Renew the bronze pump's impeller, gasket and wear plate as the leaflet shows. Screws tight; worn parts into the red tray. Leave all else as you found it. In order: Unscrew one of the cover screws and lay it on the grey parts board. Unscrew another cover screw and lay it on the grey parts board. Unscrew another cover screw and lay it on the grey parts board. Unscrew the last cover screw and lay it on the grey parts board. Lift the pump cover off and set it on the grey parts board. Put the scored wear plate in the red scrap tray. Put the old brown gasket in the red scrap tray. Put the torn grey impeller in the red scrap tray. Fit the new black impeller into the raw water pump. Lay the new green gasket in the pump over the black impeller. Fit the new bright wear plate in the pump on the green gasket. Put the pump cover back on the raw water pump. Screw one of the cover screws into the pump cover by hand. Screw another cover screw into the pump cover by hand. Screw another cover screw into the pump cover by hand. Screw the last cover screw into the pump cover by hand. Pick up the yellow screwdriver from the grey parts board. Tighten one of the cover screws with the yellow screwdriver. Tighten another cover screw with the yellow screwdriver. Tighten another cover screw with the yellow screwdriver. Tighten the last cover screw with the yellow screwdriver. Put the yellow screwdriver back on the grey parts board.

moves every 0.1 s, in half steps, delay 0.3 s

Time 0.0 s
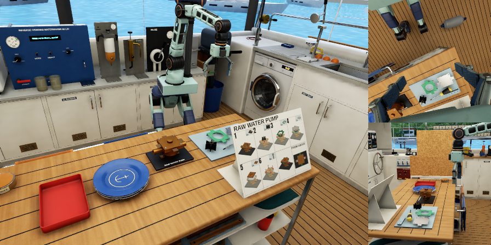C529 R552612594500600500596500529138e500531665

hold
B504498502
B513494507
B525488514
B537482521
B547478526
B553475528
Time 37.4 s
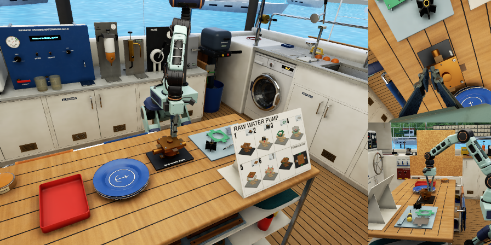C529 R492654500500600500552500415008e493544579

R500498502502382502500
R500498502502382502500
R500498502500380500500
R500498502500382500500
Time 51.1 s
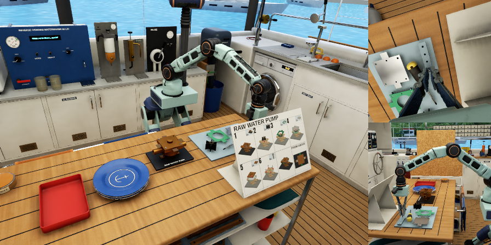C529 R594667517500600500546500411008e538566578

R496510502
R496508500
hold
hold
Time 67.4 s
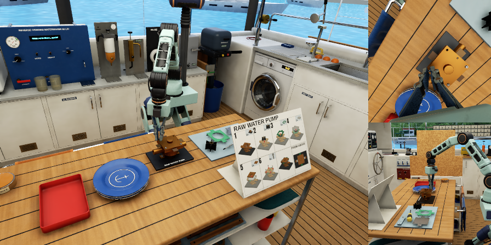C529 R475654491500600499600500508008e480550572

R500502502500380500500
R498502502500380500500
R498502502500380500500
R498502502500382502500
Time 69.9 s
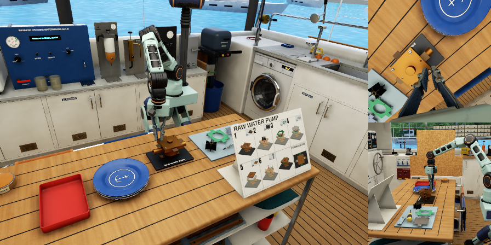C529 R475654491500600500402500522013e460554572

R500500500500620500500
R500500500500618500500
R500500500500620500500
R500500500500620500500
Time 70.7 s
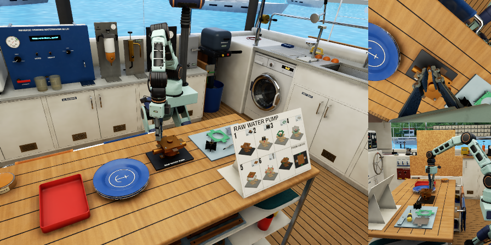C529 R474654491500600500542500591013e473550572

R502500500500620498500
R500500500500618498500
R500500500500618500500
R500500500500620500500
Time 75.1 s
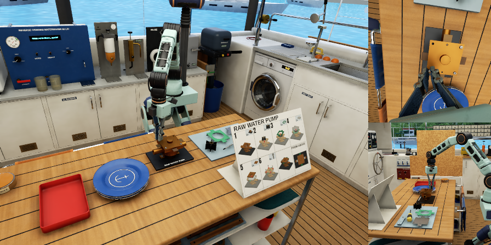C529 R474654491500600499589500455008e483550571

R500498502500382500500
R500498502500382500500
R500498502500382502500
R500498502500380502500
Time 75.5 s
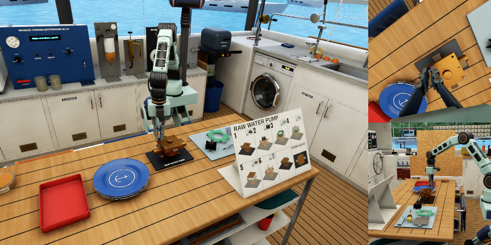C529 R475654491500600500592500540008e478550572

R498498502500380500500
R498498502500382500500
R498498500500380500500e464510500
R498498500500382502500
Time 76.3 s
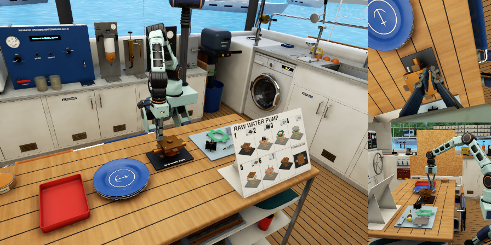C529 R475654491499600500442500582008e465552572

R498498498500382500500
R498498498498408500500e462516500
R500498498498456500500
hold
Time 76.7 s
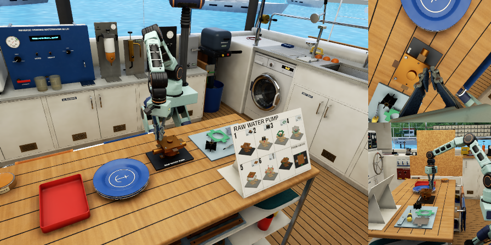C529 R475654491500600501400500506008e459555572

hold
R500498498500502500510
R500498498500502500505
hold
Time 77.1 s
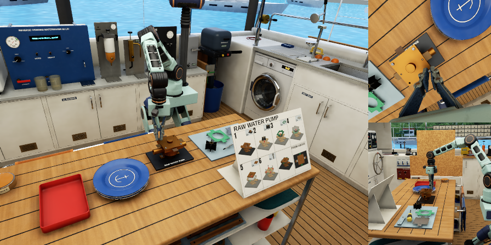C529 R475654491500600500401500486008e456556572

hold
R500500502500508500500
R500500502500550500500
R502500500500594498500
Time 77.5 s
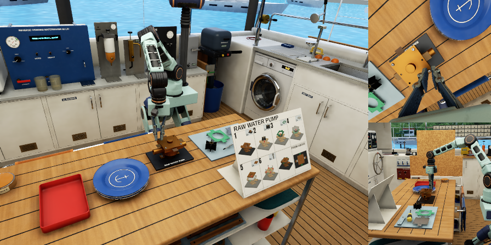C529 R474654491500600500401500486013e456556572

R502498500500614498500
R500498500500618500500
R500498500500620500500
R502500500500618500500
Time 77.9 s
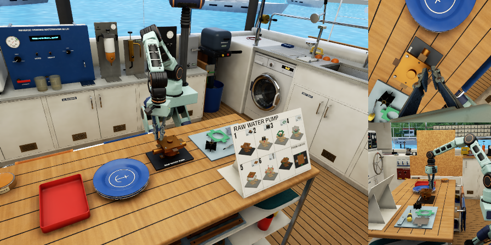C529 R475654491500600500409500542013e460554572

R500500500500620500500
R500500500500618500500
R500500500500620498500
R500500500500618498500
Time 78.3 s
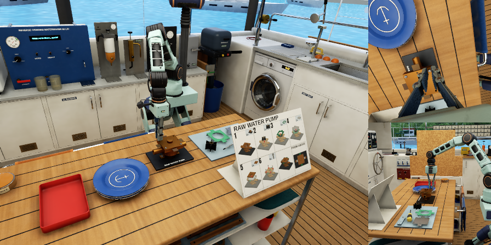C529 R475654491500600500476500597013e467551572

R500500500500618500500
R502500500502616500500
R502500500500618500500
R498502500500618500500e520498499
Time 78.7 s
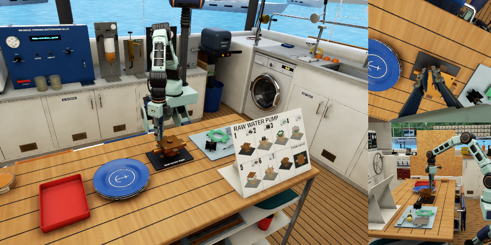C529 R474654491500600500560500580013e474550572

R500500500500620500500
R498500500500620498500
R502500500500616498500
R500500500500618500500
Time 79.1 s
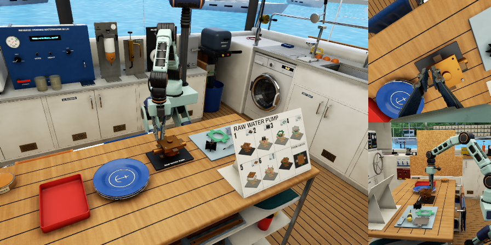C529 R474654491500600500600500503013e479550572

R502500500500618500500
R500500500500618500500
R498500500500618500500
R500500500500618500500
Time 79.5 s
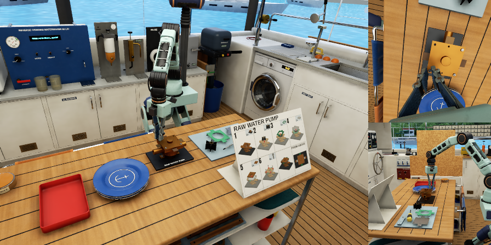C529 R475654491500600500565500424013e485550572

R502500500500618498500
R500502500500618498500
R500502500500618500500
R500500502502618500500
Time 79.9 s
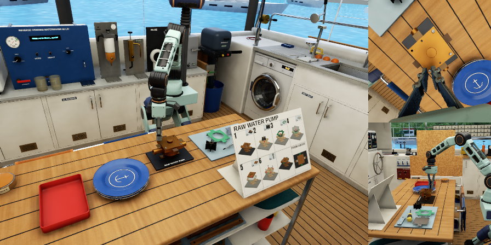C529 R475654491500600500483500402013e491550571

R500500502500618500500
R500502500500618500500e524508496
R500502500500618500500
R498502500500610500500
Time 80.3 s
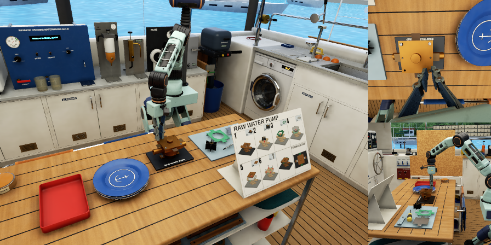C529 R474654491500600500412500452013e498552570

R502502500500570500500e528512492
hold
hold
R498500500500500500500
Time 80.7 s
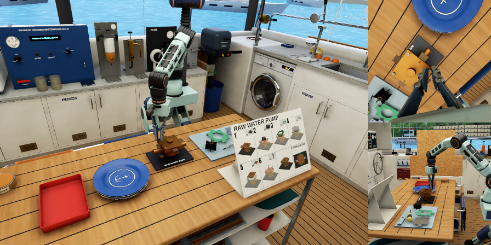C529 R475654491500600500403500523013e503554569

hold
R500500500500500500487
hold
hold
hold
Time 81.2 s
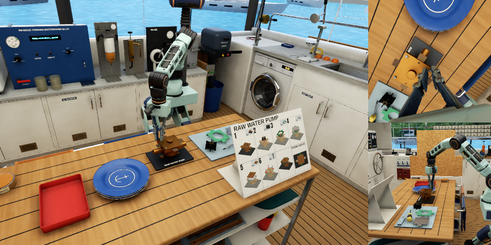C529 R475654491500600500403500525012e504554569

R500500500500492500500
R500500500500450500500
R500498500500406500500
R500498500500384500500
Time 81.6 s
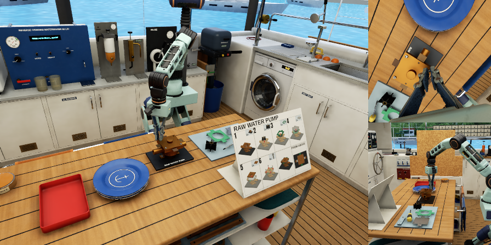C529 R474654491500600500403500523008e503554569

R502498500500382500500
R502498500500382500500
R502498500500382500500
R502498500500380500500
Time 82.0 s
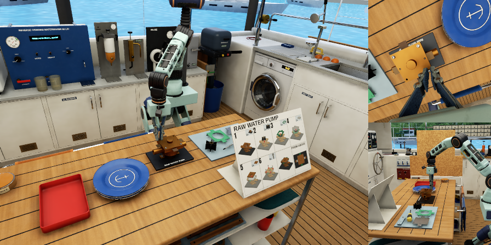C529 R474654491499600500415500447008e498552570

R502498500500380498500
R502498500500384498500
R502498500500382500500
R502498502500380500500
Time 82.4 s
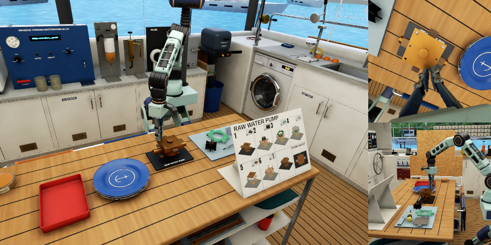C529 R474654491499600500487500401008e492551571

R502498502500382500500
R502498502502382500500
R502498502502384500500
R502498502502380500500
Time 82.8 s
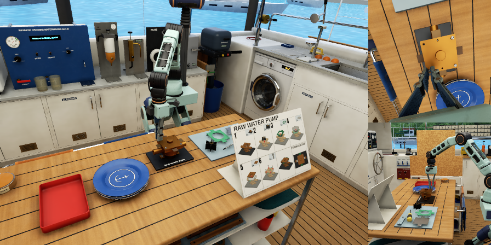C529 R474654491499600499570500428008e486550571

R500498502500382500500
R500498502500380500500e464500504
R500498502500382500500
R500498502502382500500
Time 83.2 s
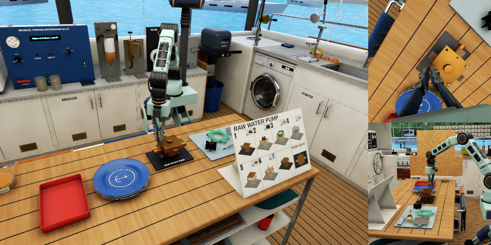C529 R475654491500600500600500508008e480550572

R500498502500382500500
R498498502500380500500
R498498502500380502500
R498498502500382502500
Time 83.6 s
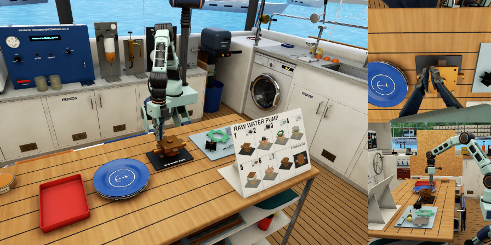C529 R475654491500600500557500582008e474550572

R498498500500382500500
R498498500500384500500
R498498500500384500500
R498498500500380500500
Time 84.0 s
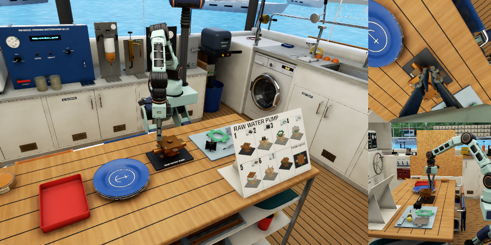C529 R475654491500600500471500596008e468552572

R498498500500380500500
R498498500498382500500e464512500
R498498498498390500500e458516501
R498498498500432500500
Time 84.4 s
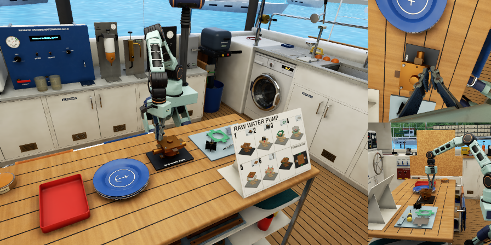C529 R475654491500600501407500538008e461554572

R500498498500478500500
hold
hold
R500498498498500500510
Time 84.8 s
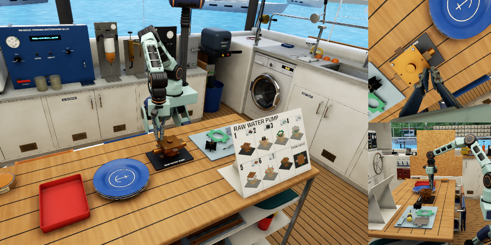C529 R475654491500600501401500486008e456556572

R500498498498500500505
R500498500500502500500
hold
hold
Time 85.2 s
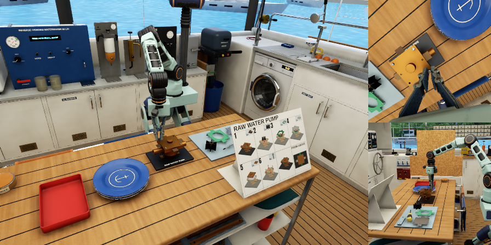C529 R474654491500600499401500485018e456556572

hold
R500500500500526500500
R500500500500572500500
R502498500500606498500
R502498500500616498500
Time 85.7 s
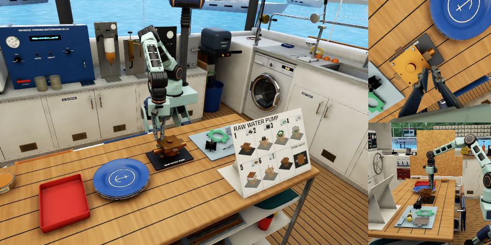C529 R475654491500600500401500489013e457556572

R500498500500616500500
R500500500500616500500
R500500500500618500500e524492500
R500500500500618500500
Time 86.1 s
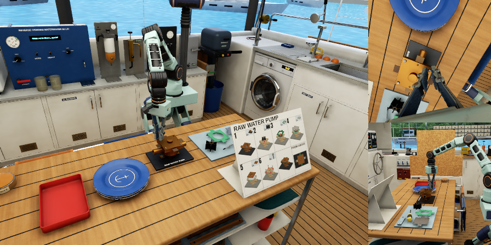C529 R475654491500600500420500560013e463553572

R500500500500616500500
R502500500500616500500
R500500500500616500500
R500500500500616498500
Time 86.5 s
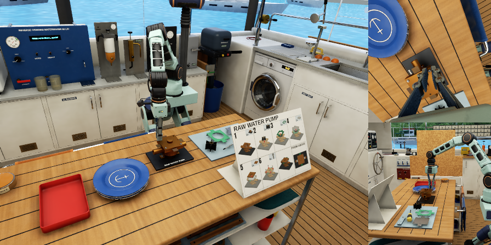C529 R474654491500600500497500600013e469551572

R500500500500616498500
R500500500500616500500
R500500500500618500500
R500500500500616500500
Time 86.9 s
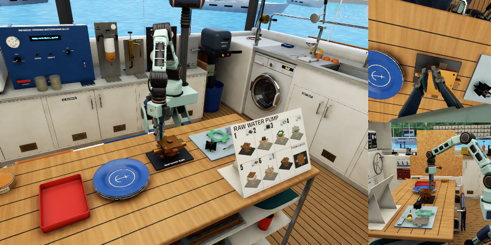C529 R475654491500600500574500567013e475550572

R498500500500618500500
R500500500500618498500
R500500500500618498500
R500500500500616500500
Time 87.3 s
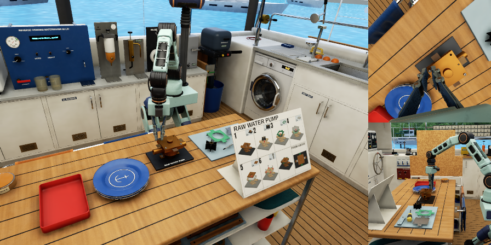C529 R475654491499600500599500486013e481549572

R502500500502616500500
R500500500500616500500e520502497
R500502500500616500500
R500502500500616500500
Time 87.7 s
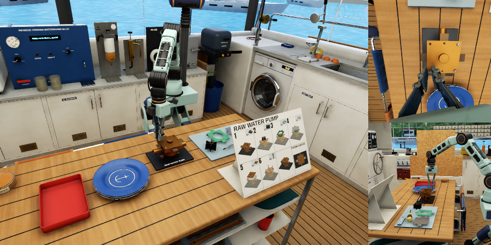C529 R475654491500600500552500415013e487550571

R500500500500618500500
R500500500500618500500
R500500500500616500500
R500502500500618500500
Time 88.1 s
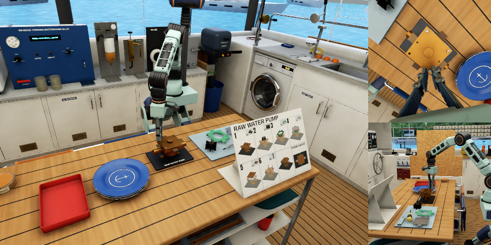C529 R475654491500600500468500405013e493551570

R500502500500616500500
R500502500500616500500
R500500500500592500500
R500500502500546500500
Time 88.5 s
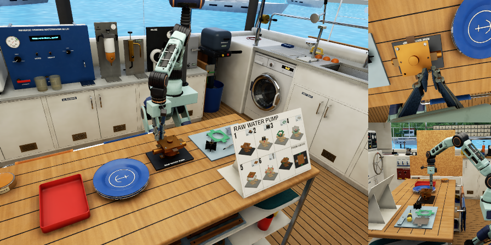C529 R474654491500600500407500464013e499553569

hold
hold
hold
R500500500500498500487
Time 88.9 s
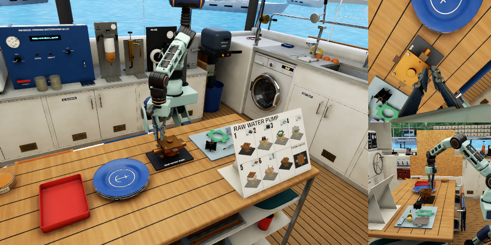C529 R474654491500600500401500516013e502554569

hold
R500500500500500500500
hold
hold
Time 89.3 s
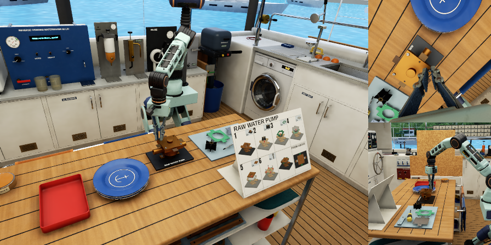C529 R474654491500600500401500515009e502554569

hold
R500500500500452500500
R500500500500402500500
R500500500500384500500
R502500500500384500500
